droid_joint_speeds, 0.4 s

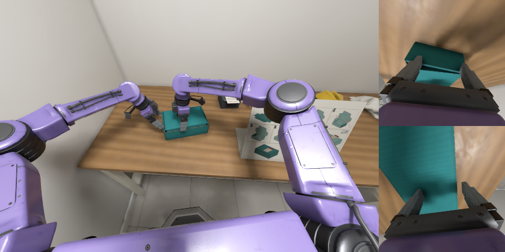R joints 108 13 65 74 -36 -87 -18, 552 -15 95, -3 9 -100, -99 -11 2, 94. L joints 101 35 70 80 -41 -72 -23, 589 99 80, 5 -41 -91, 99 17 -2, 94. Torso joints 713. Base. Camera 122 -8 584, 63 -7 -78, -11 -99 0

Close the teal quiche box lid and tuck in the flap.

[-0.05, -0.06, -0.03, -0.12, 0.18, -0.16, 0.01, 0.00, 0.00, 0.00, 0.00, 0.00, 0.00, 0.00, 0.00, 0.00, 0.000, 0.000, 0.000, 0.000]
